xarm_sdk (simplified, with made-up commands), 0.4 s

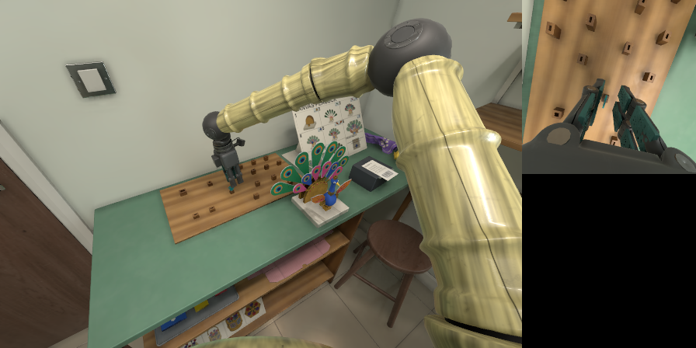R 752 100 77, 8 -15 -99, -87 -50 0, 26. Base. Head 0 39. Camera 136 0 597, 78 0 -63, 0 -100 0
arm.set_servo_cartesian([752.3, 100.5, 77.4, -180.0, -9.6, -60.1])
arm.set_gripper_position(196)
base.move(0.0, 0.0, 0.0)
head.move(-0.1, 38.9)

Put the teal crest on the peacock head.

arm.set_servo_cartesian([751.8, 100.6, 61.8, -179.8, -9.8, -60.1])
base.move(0.0, 0.1, 0.0)
